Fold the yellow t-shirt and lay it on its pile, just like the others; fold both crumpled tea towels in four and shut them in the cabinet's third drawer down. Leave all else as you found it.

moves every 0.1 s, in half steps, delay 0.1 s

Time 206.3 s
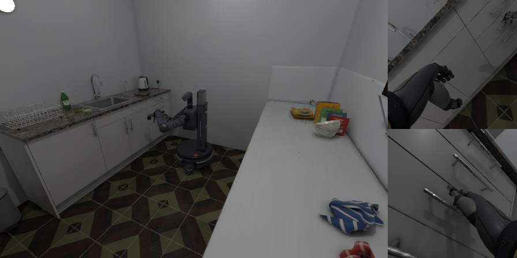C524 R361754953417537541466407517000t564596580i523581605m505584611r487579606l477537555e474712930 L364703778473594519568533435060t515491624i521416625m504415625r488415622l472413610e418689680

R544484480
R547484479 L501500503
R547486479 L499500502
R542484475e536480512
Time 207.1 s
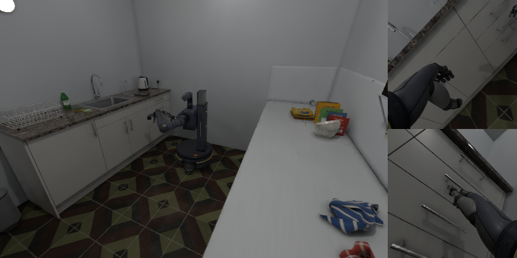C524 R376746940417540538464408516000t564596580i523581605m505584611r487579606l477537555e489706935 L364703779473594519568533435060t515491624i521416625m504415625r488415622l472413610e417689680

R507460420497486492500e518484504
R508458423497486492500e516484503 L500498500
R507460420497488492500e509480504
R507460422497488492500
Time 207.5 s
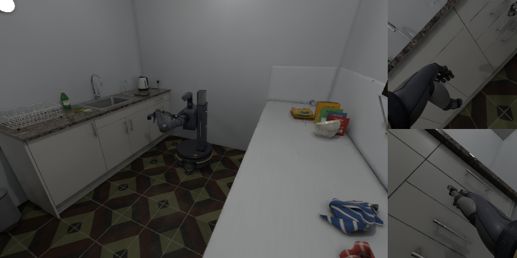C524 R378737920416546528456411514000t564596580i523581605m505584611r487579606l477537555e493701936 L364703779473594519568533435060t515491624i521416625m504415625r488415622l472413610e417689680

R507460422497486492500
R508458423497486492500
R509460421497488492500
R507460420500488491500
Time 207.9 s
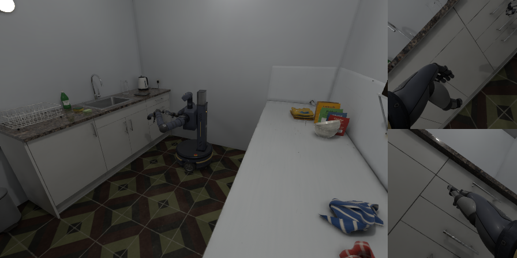C524 R380728903417552519449415512000t564596580i523581605m505584611r487579606l477537555e493698936 L364703779473594519568533435060t515491624i521416625m504415625r488415622l472413610e417689680

R507460420499486493500e478480499
R507462426497488492500e475482497
R504476456498492495500e484490497
hold
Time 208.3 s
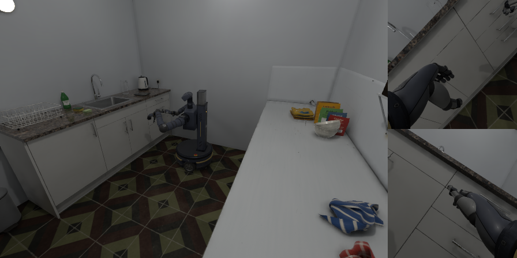C524 R381720886419557511444418508000t564596580i523581605m505584611r487579606l477537555e489695936 L364703779473594519568533435060t515491624i521416625m504415625r488415622l472413610e417689680

R500500500
hold
hold
Rt507491505i500502506m500501501
Rt512464523i499510516m500506506r500502503l500497505
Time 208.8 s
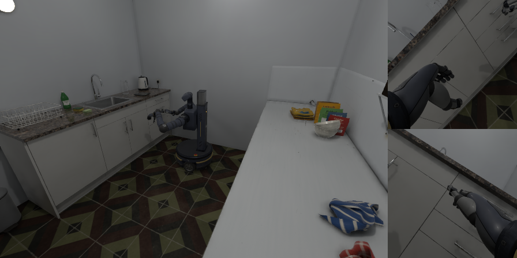C524 R381720885419557511443418508000t565596580i523581605m505584611r487579606l477537555e489695936 L364703779473594519568533435060t515491624i521416625m504415625r488415622l472413610e417689680

Rt496433539i499523517m500512510r500512512l500498527
Rt459412539i498523511m499517511r501522514l498521550
Rt445426523i499517502m499516508r501520511l494559545
Rt453454505i499502501r501516504l495568520
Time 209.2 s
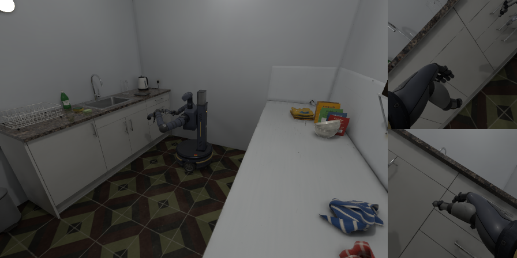C524 R381720886419557511443418508068t552520624i522607623m504600623r487596619l473542596e489695936 L364703779473594519568533435060t515491624i521416625m504415625r488415622l472413610e417689680

Rt480480497r500507501l500548497
Rt490492497
Rl501507496
hold
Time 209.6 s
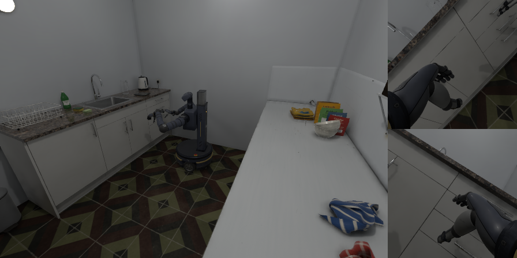C524 R381720886419557511443418508096t518489623i521606624m504607625r487606621l472602603e489695936 L364703779473594519568533435060t515491624i521416625m504415625r488415622l472413610e417689680

R500496500t499499500l500501500 L500496500
R500490500e500490500 L500490500e500488500
R500482500e500482500 L500484500e501480498
R500478500e498476499 L502478501e503474499
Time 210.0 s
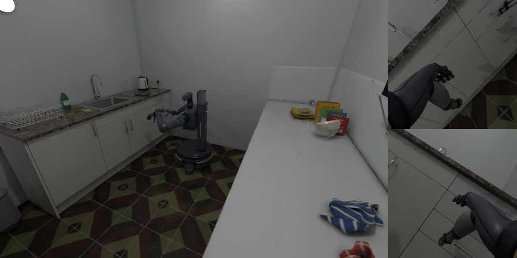C524 R381718886419557511443418508096t515487623i521606624m504607625r487606621l472604603e489693936 L364702779473594519568533435060t515491624i521416625m504415625r488415622l472413610e417687680

R500472500l500501499e498472499 L500472500e500472500
R500466500e500466500 L500464500e500466500
R502458501e500462500 L500458500e498462499
R502454501e502460501 L500454500e497460501
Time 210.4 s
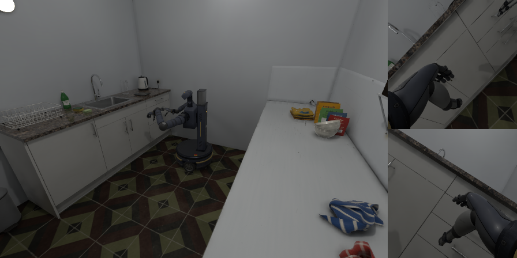C524 R381712886419557511443418508096t515488623i521606624m504607625r487606621l473601604e489686936 L364695779473594519568533435060t515491624i521416625m504415625r488415622l472413610e417680680

R500454500e500460500 L500454500e497460501
R501456498e498458499 L500456500e500460500
R501464498e498464499 L500464500e500464500
R500468500e500468500 L500468500e500468500
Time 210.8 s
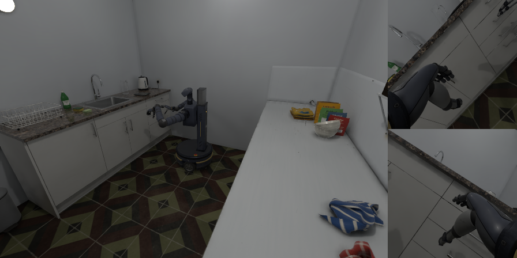C524 R381703886419557511443418508096t515488623i521606624m504607625r487606621l473601604e489679936 L364686779473594519568533435060t515491624i521416625m504415625r488415622l472413610e417673680

R500468500e500470500 L500468500e500468500
R500470500e500470500 L500470500e500470500
R500472500e498472499 L500472500e501470498
R500470500e498468499 L500470500e501468498
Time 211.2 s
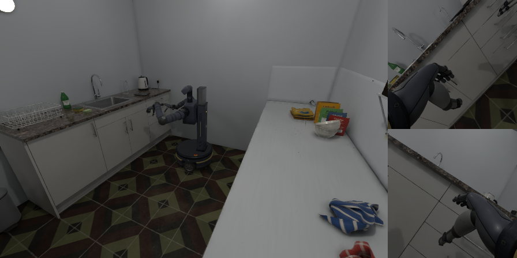C524 R381695886419557511443418508096t515488623i521606624m504607625r487606621l473601604e489671936 L364678779473594519568533435060t515491624i521416625m504415625r488415622l472413610e417665680

R500462500e500462500 L501464498e500464500
R500458500e500458500 L501458498e500460500
R500456500e500456500 L500454500e500456500
R500458500e500458500 L500458500e500456500
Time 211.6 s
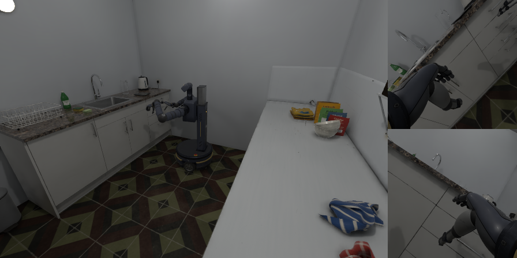C524 R381687886419557511443418508096t515488623i521606624m504607625r487606621l473601604e489662936 L364670779473594519568533435060t515491624i521416625m504415625r488415622l472413610e417656680

R500458500e500458500 L500458500e500456500
R500454500e500454500 L500456500e500454500
R500452500e500452500 L502454501e500454500
R500452500e500454500 L502452501e500454500
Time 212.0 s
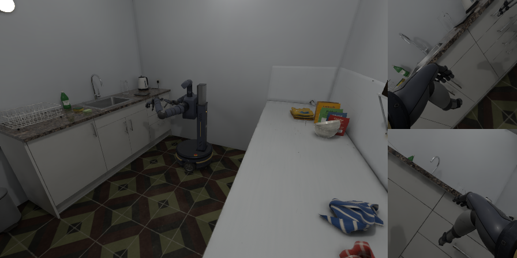C524 R381679886419557511443418508096t515488623i521606624m504607625r487606621l473601604e489655936 L364662779473594519568533435060t515491624i521416625m504415625r488415622l472413610e417649680

R500456500e500458500 L500456500e500458500
R500464500e500462500 L500462500e500464500
R500468500e500466500 L500466500e500466500
R500464500e500464500 L500464500e500464500
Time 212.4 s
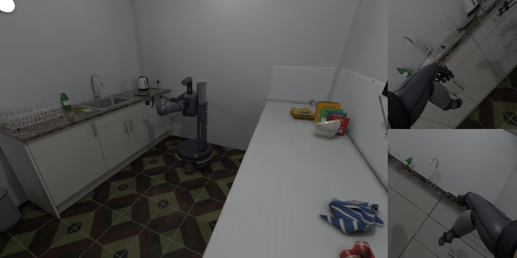C524 R381669886419557511443418508096t515488623i521606624m504607625r487606621l473601604e489644936 L364652779473594519568533435060t515491624i521416625m504415625r488415622l472413610e417638680

R500460500e500462500 L500462500e500462500
R500460500e500462500 L500460500e500462500
R500464500e500466500 L500464500e500464500
R500468500e500468500 L500468500e500466500
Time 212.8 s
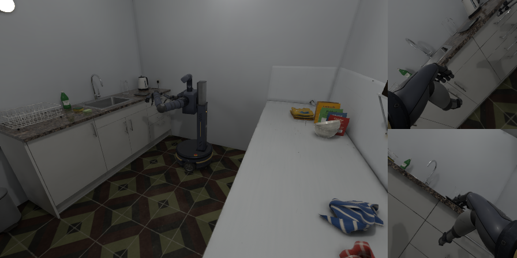C524 R381660886419557511443418508096t515488623i521606624m504607625r487606621l473601604e489636936 L364643779473594519568533435060t515491624i521416625m504415625r488415622l472413610e417630680

R502466501e500464500 L500466500e501464498
R502464501e500462500 L500462500e500462500
R501462498e500464500 L500462500e500464500
R500466500e498466499 L500466500e499466497
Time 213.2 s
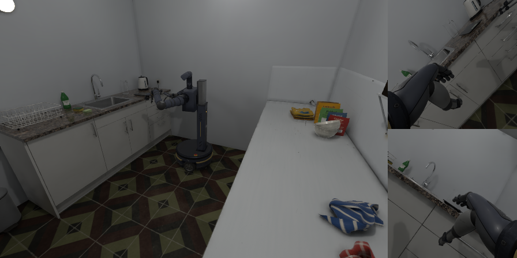C524 R381653886419557511443418508096t515488623i521606624m504607625r487606621l473601604e489628936 L364636779473594519568533435060t515491624i521416625m504415625r488415622l472413610e417622680

R500460500e500460500 L500460500e500462500
R500462500e500462500 L500462500e501462498
R500462500e500464500 L500462500e500464500
R500468500e498468499 L500468500e501466498
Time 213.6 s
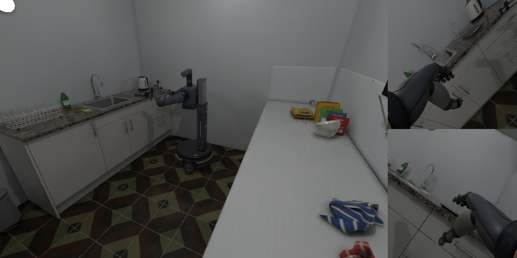C524 R381645886419557511443418508096t515488623i521606624m504607625r487606621l473601604e489620936 L364628779473594519568533435060t515491624i521416625m504415625r488415622l472413610e417614680

R500466500e498466499 L500466500e500466500
R500466500e500466500 L502468501e500468500
R500468500e500470500 L502468501e497472501
R500466500e500466500 L500466500e500466500
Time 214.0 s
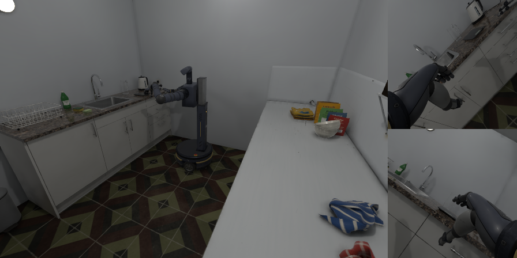C524 R381637886419557511443418508096t515488623i521606624m504607625r487606621l473601604e489613936 L364621779473594519568533435060t515491624i521416625m504415625r488415622l472413610e417607680

R500462500e500462500 L500462500e501460498
R501458498e500458500 L501458498e501458498
R501456498e500456500 L501456498e501456498
R500458500e498456499 L500460500e501456498
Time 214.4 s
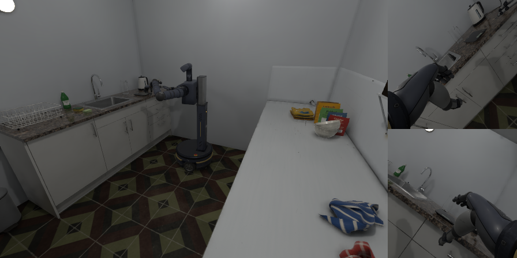C524 R381629885419557511443418508096t515488623i521606624m504607625r487606621l473601604e489604936 L364612779473594519568533435060t515491624i521416625m504415625r488415622l472413610e417598680

R500464500e498458499 L500464500e503456499
R500472500e498462499 L500470500e503462499
R502478501e500472500 L500476500e503470499
R502482501e500482500 L500484500e500482500
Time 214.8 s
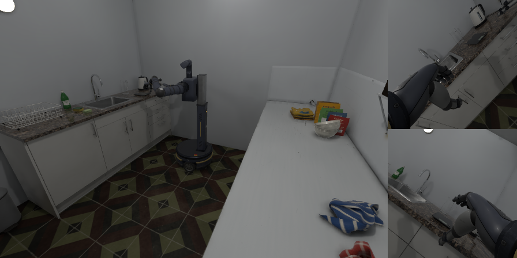C524 R381622885419557511443418508096t515488623i521606624m504607625r487606621l473601604e489596936 L364605779473594519568533435060t515491624i521416625m504415625r488415622l472413610e418590680

R499488502 L500488500e500490500
Le497500501
hold
hold
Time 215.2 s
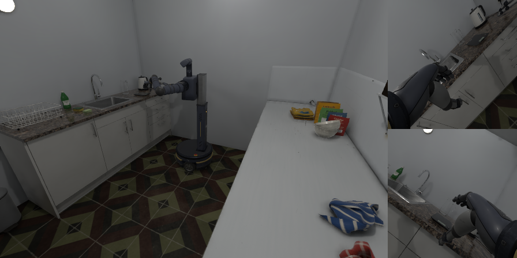C524 R381620886419557511443418508096t515488623i521606624m504607625r487606621l473601604e489595936 L364603779473594519568533435060t515491624i521416625m504415625r488415622l472413610e417589680

hold
hold
B500500503
B500500507
B500500512
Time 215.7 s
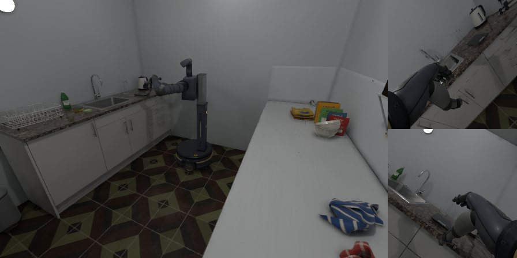C524 R380620885419557510443418507096t515488623i521606624m504607625r487606621l473601604e488595936 L364603778473594519569533435060t515491624i521416625m504415625r488415622l472413610e418589679

B500500517
B500500521
R501500498 B500500525
L501500498 B500500529
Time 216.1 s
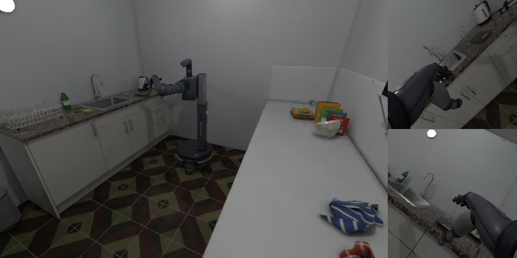C524 R375620877418557505443418504096t515488623i521606624m504607625r487606621l473601604e479595935 L365603770472594518573533440060t515491624i521416625m504415625r488415622l472413610e425589675

R499500497 B500500533
B500500537
B500500541
B500500545
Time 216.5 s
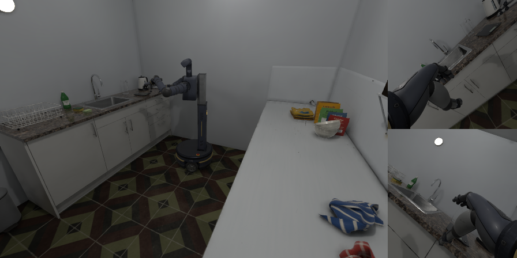C524 R367620863418557496443418497096t515488623i521606624m504607625r487606621l473601604e464595932 L369603755470594514579533448060t515491624i521416625m504415625r488415622l472413610e439589667

B500500548
L501498498 B500500552
B500500556
B500500559
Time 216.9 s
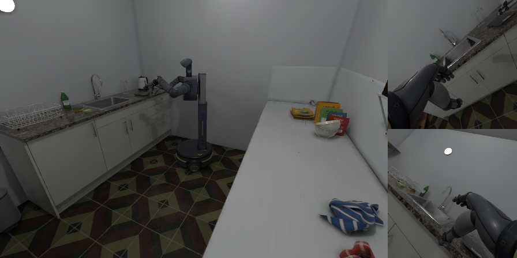C524 R358620842420557483444418489096t515488623i521606624m504607625r487606621l473601604e443595924 L377603735469594510586533461060t515491624i521416625m504415625r488415622l472413610e460589659

B500500562
B500500565
R501498498 B500500568
B500500571
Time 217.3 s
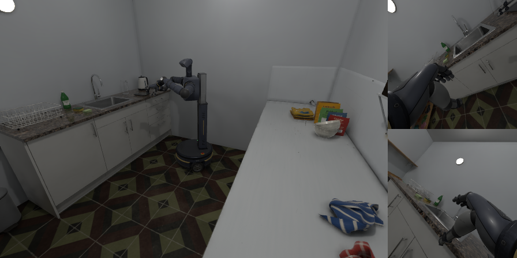C524 R352620813424557468447418478096t515488623i521606624m504607625r487606621l473601604e419595911 L391603712467594503592533478060t515491624i521416625m504415625r488415622l472413610e487589654

B500500574
B500500576
R500500500 B500500578
B500500580
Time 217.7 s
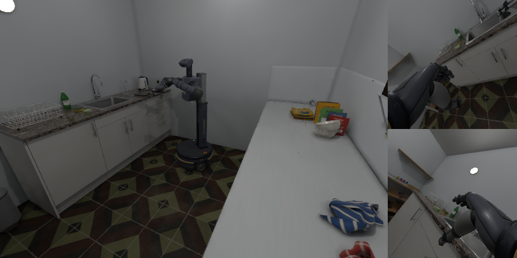C524 R351620779434557452454418467096t515488623i521606624m504607625r487606621l473601604e395595889 L412603690467594496594533500060t515491624i521416625m504415625r488415622l472413610e519589655

L503500499 B500500581
B500500583
B500500585
B500500586
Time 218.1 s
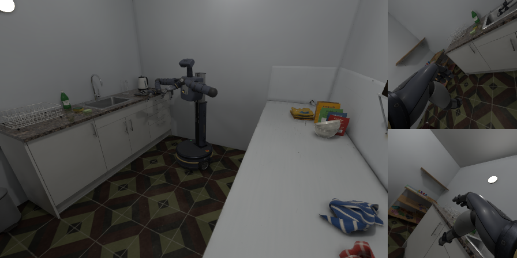C524 R360620743448557437463418456096t515488623i521606624m504607625r487606621l473601604e375595861 L442603671469594488592533523060t515491624i521416625m504415625r488415622l472413610e554589664

B500500587
B500500587
B500500588
B500500588
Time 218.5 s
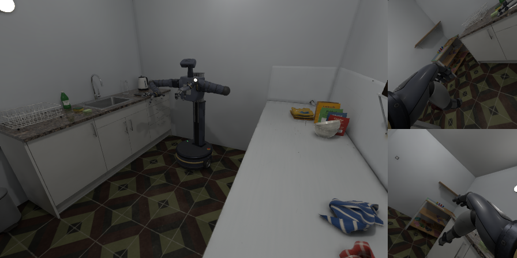C524 R378620708466557426476418448096t515488623i521606624m504607625r487606621l473601604e362595826 L476603661474594480583533546060t515491624i521416625m504415625r488415622l472413610e586589683

B500500589
B500500588
B500500588
B500500587
